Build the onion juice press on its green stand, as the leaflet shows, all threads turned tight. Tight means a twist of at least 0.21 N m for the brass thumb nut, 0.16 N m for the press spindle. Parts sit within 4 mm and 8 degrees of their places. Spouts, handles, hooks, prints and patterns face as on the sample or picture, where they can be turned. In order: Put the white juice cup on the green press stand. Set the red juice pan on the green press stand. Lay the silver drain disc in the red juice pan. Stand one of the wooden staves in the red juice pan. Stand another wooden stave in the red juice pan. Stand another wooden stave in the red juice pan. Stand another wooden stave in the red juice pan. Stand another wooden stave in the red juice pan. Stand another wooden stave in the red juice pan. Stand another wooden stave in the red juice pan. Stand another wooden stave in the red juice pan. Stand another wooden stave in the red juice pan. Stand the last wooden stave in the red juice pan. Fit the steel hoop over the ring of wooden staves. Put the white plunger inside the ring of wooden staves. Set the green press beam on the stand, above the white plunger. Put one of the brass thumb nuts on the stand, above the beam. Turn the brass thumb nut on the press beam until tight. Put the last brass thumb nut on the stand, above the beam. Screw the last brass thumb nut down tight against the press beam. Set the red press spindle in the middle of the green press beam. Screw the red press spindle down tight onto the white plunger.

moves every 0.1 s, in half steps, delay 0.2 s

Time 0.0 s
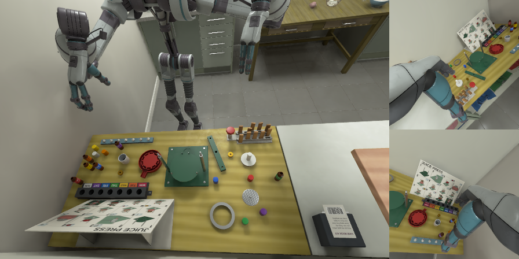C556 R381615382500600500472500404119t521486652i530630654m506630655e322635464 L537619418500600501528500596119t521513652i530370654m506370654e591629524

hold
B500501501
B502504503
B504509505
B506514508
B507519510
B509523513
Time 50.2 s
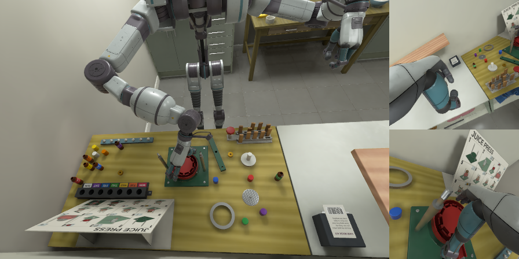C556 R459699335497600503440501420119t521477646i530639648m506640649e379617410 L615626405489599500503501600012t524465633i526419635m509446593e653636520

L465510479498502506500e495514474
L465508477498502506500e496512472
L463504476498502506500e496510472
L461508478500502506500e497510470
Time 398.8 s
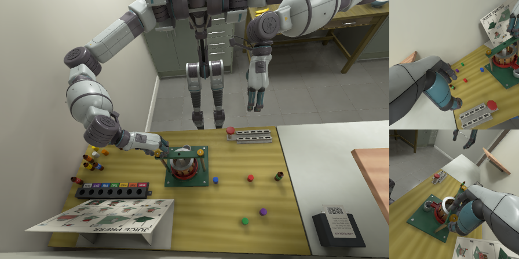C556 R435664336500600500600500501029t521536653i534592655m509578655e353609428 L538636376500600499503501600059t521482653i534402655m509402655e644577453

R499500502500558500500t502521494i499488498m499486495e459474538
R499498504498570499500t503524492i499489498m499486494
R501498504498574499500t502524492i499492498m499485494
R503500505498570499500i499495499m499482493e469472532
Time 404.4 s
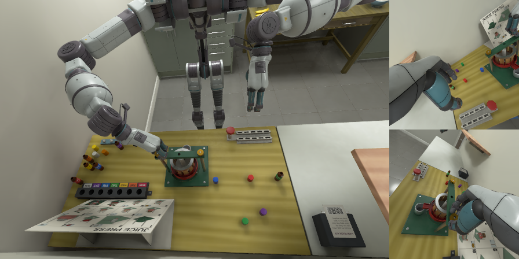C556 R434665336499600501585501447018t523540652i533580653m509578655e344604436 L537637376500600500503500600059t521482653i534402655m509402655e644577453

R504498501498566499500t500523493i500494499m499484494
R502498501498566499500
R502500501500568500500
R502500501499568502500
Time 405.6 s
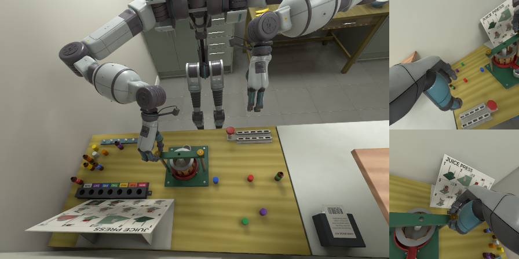C556 R435665336501600500430501428017t524540653i534579653m510577655e357604423 L538636376500600499503501600059t521482653i534402655m509402655e643577453

R498500499501600504500t498516495i499497499m499488495e587442434
R496500499503586505500t499505499i500499500m500497499e574428447
R496500501501566502500t501500500i500501500m500501500e557454465
R496500501501534502500
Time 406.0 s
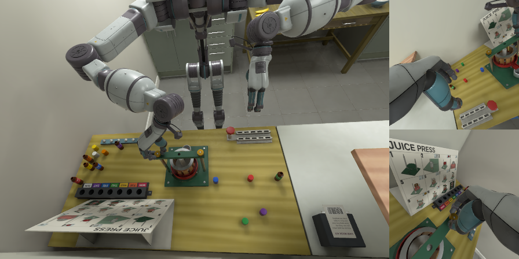C556 R435665336500600500401500489019t523538653i534579653m510577655e374595411 L538637376500600500503500600059t521482653i534402655m509402655e643577453

R496500501502504501500t500500499i500501500m500501500
R496500501502474501500i500501500m500501500
R498500501500446500500t500499499i500504500m500504500e463480520
R499500502500420500500t499493500i500509501m500509500
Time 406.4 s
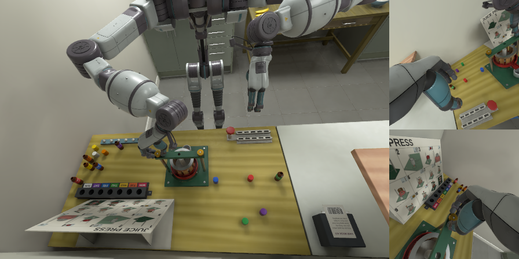C556 R435665336500600500400500490023t524536653i534580653m510579655e376593409 L538637376500600500503500600059t521482653i534402655m509402655e643577453

R499500502501404498500t497490500i500510501m500509500e426476551
R499500504501396498500t496489500
R499500504499394498500t496492500e414488570
R499502502499394498500t499499500i500500501
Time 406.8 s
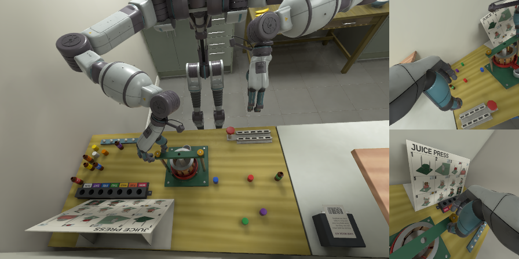C556 R435665336499600501433500425044t521526653i534591654m510589655e362588418 L538636376500600499503501600059t521482653i534402655m509402655e644577453

R500498500499396498500t500502500m499500499e422498572
R500498500499402496500i500498500
R501496502499408496500i500498500e450500556
R499496502499418496500
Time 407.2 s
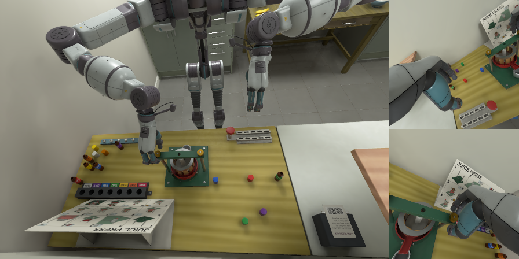C556 R435665337499600501500501400042t521526653i534590655m509589654e348587432 L537637376500600499503500600059t521482653i534402655m509402655e644577453

R498496499499428498500i500499500
R498500499499434498500
R501500498499436496500e491502508
R501498498499438496500
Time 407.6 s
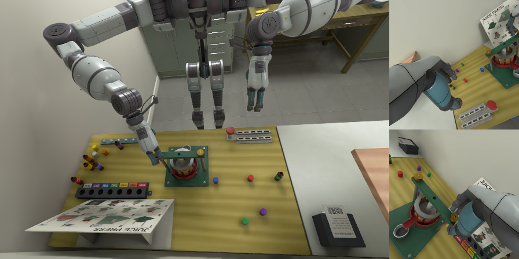C556 R435665337499600501550501413042t521527653i534590655m509589654e343587438 L537637376500600499503501600059t521482653i534402655m509402655e643577453

R502498499499440498500
R503498503501438498500i501498499m500499500e507550492
R505498506501432498500t501504500i501498499m500496500e515578486
R505498510501426498500i502498499e525594478
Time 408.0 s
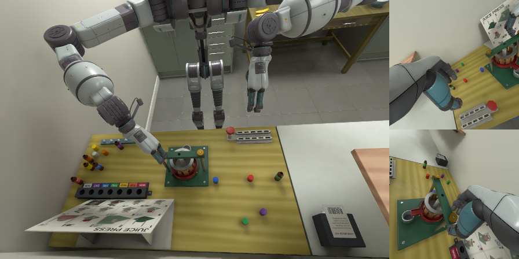C556 R434665335499600500582500443045t521527653i531596655m509588654e343592437 L537637375500600500503500600059t521482653i534402655m509402655e644577453

R506498514502424499500i503500499m500496500e537588467
R509498519504426499500t500503501i505501500m500496501e544560459
R511498524504432499500i507502500m501496500e544530459
R514498529504454501500t500503500i509503500m501495500
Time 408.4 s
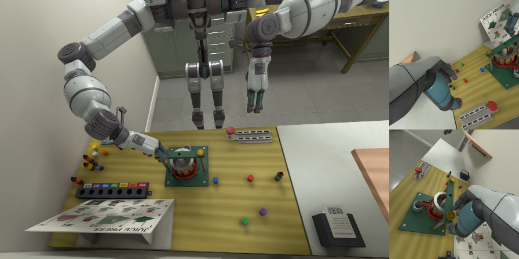C556 R433665332500600498599500486040t522531653i524599654m508583655e349608431 L537637374501600500503500600059t521482653i534402655m509402655e643577453

Rt500505500m501494500
hold
Rm500495500
R509496538506484500500t500504500i511504501m500494500
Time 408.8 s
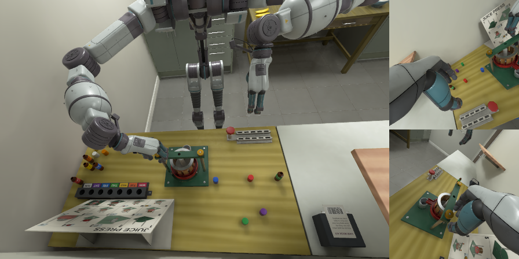C556 R434665332500600497600500495032t522536653i524598654m508578655e352609428 L537637374500600500503500600059t521482653i534402655m509402655e644577453

R511496539506496500500t500504500i511504501
R512496537506522500500t500504500m500494500
R512496537506542500500t500504500m500494500e467482532
R511496533504556499500t499504500m501494500e464470535
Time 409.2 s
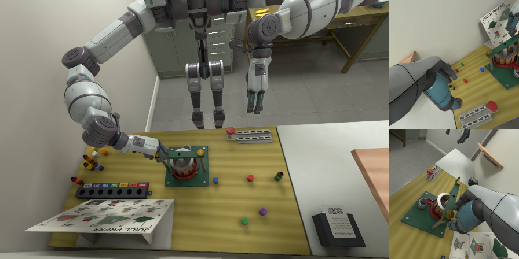C556 R433665333499600498599500483025t522540653i524599654m507572655e350608431 L537637374500600500503500600059t521482653i534402655m509402655e643577453

R511496524502562499500t499504499m501494499e467472534
R507500512502562499500t502506498i503498500m501498498e473478527
R509502511502560499500t504516495i500493500m500491495e481480521
R509500511500560500500t505525491i499488499m500487492e487472515
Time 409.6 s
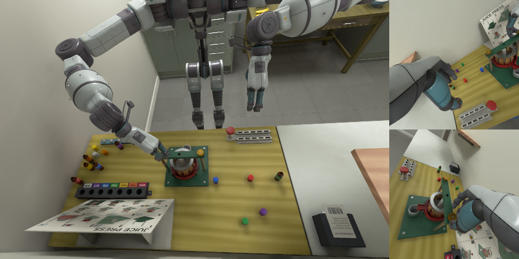C556 R434665335499600500580501440026t519540654i534603655m508570656e343602437 L537637376500600500503500600059t521482653i534402655m509402655e644577453

R511498512498562499500t506527490i499489499m500485492e493474508
R510500509498562499500t507528491i499492499m499482492e500486500
R512500508500564500500t508527490
R513498506502570501500t509526491
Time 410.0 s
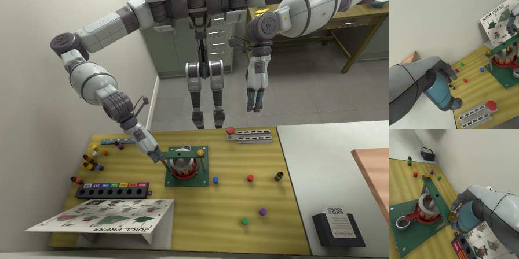C556 R433665336500600500540500408016t515545652i533589654m509574657e341598440 L537637376500600500503500600059t521482653i534402655m509402655e643577453

R516498503500578500500
R514498502499584502500t511523492m498477489e539504453
R514500502501592502500t512524492m498478490e554500439
R513500504501592502500e564504434
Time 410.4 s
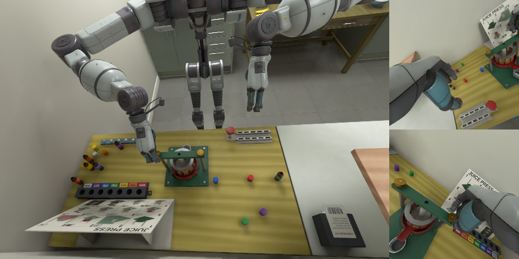C556 R433665336501600499483499401014t509548651i533588654m509576658e345599435 L537637376501600500503500600059t521482653i534402655m509402655e643577453

R515496500501572502500t514522493i500497499m499482491e557504444
R514496494499548502500e546502458
R514496494499536502500m500484492
R512496493499534502500t511495504i501502502m502499499
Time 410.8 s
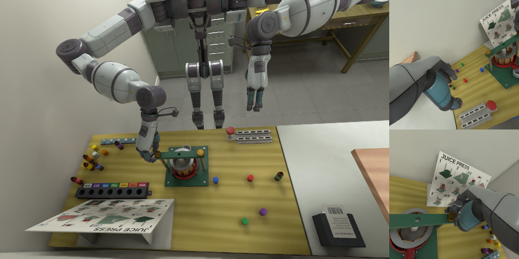C556 R433665338500600500439500421002t510554650i533585653m507567655e355600425 L537636376501600499503501600059t521482653i534402655m509402655e643577453

R513496491499534502500t511497504i501501502
R514496490500540500500t510498503i501499502m500499499
R513500491500564500500i500496500e560500455
R509502490499584502500t511495500i500487500m500506499e575466445
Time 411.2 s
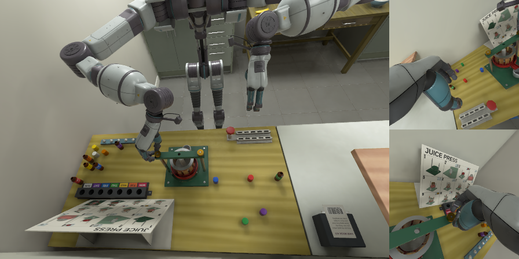C556 R434665338500600501419501442010t511547653i534586655m509568655e361601419 L537636376501600499503501600059t521482653i534402655m509402655e643577453

R507500490499580502500t513491500i500492500m500511499e574442447
R503498489499564502500t513487499i500498500m500515499e559454464
R501498490499534502500t512487498i499504499m500517499e534480479
Rt515485498i499509498m500511500
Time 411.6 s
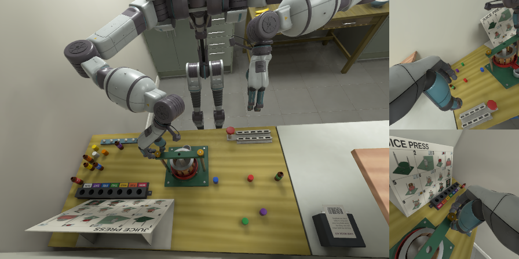C556 R435665337500600501401500489024t515536652i534580655m509581654e374593410 L538637376500600500503500600059t521482653i534402655m509402655e644577453

R496506505502496501500t504491500i500509499m500505501
Rt496498501i500505500
R499500504t494502502 L499500502
Rt494503501
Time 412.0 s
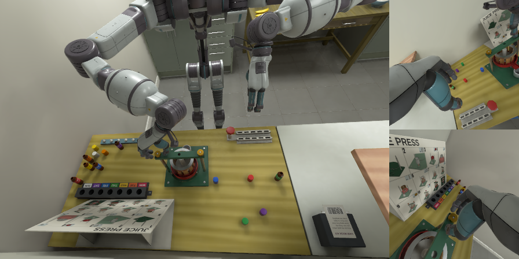C556 R435665337500600501401500488044t526525652i533589654m509589654e375593410 L538637376500600500503500600059t521482653i534402655m509402655e644577453

Rt496503501
hold
Rt497501500
hold
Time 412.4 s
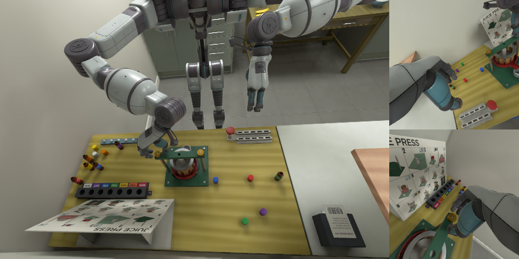C556 R435665337500600501401501488041t521528654i533589654m509589654e375592410 L538637376500600500503500600059t521482653i534402655m509402655e644577453

hold
R497488476496480501500e497468503
R494484456496460501500t499500500e491452508
R494486465496442501500t501500500e471460520
R497500489498430499500t502500500e450480533
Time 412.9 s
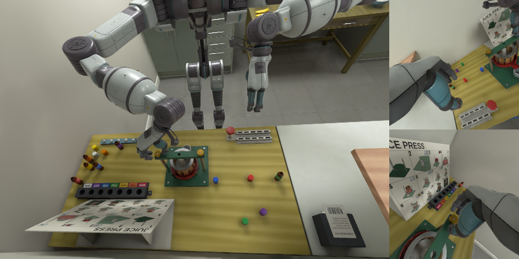C556 R434663333500600500403500475041t519528653i533589654m509589654e374587411 L537637376500600499503501600059t521482653i534402655m509402655e644577453

R498500501498424499500e435500543
R498496501498422499500
R497500503498422499500t499500500
R497500503498422499500
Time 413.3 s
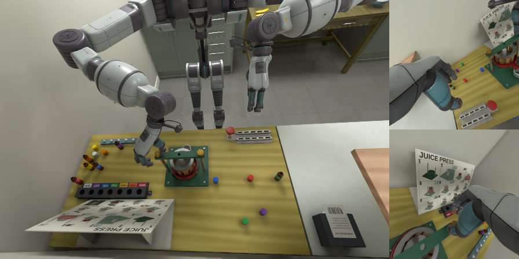C556 R434663331500600500430500429042t524527654i533589654m509589654e363586418 L538637376500600499503501600059t521482653i534402655m509402655e644577453

R496502501498422499500t495502499e439500555
R494504500501426498500t494504499
R492502500499436498500t494506499
R492504498499450498500t494507499
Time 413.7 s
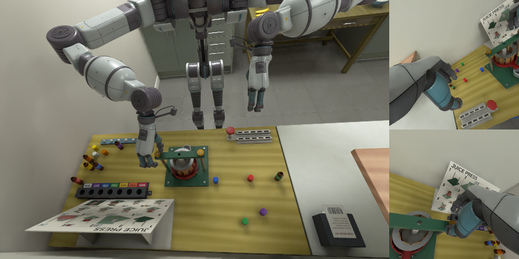C556 R435662332500600500484500401046t524523654i533589654m509589654e351585428 L538637376500600499503501600059t521482653i534402655m509402655e644577453

R493502496498470499500t494508498
Rt496509498
hold
Rt500509499
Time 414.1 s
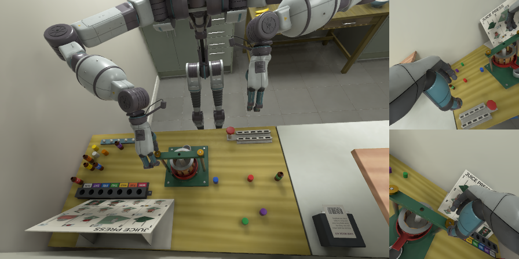C556 R434662332500600499502499400044t518525653i533589654m509589654e347586432 L537637376500600499503501600059t521482653i534402655m509402655e643577453

hold
R501502504t502509500e499494502
R506502521t503509500
R509500526498490499500t504508500
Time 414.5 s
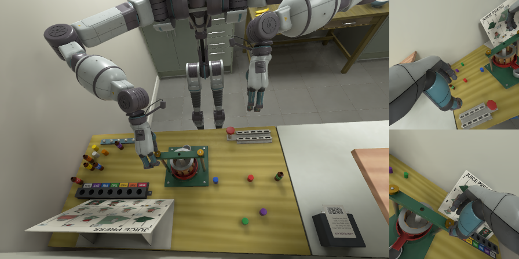C556 R434662333500600499502499400040t517529653i533589654m509589654e347586433 L537637376500600499503501600059t521482653i534402655m509402655e643577453

R507500517500472500500t504504500
R501498504500454500500t504501500e484494518
R500498500500442500500t501496500e487482517
R498500499501438498500t500494500
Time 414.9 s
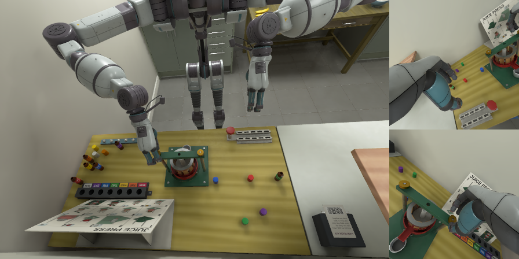C556 R436662336499600499521499402034t522534653i533589654m509589654e344585436 L538637376500600499503501600059t521482653i534402655m509402655e644577453

R498498499501438498500t499494500
R499500498501440498500
R501500498501442498500
R501500498500440500500e505546491
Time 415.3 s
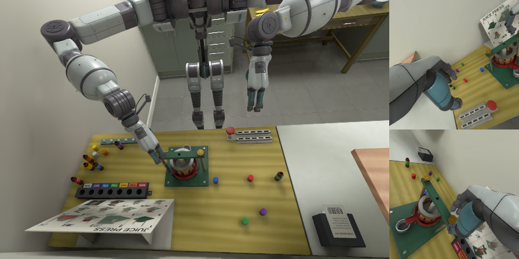C556 R435662336500600499566499425041t521528653i533589654m509589654e342585438 L537637376500600499503501600059t521482653i534402655m509402655e644577453

R501498498500438500500e510574486
R500502500502434499500e519576479
R498502499502428499500
R501502498500430500500
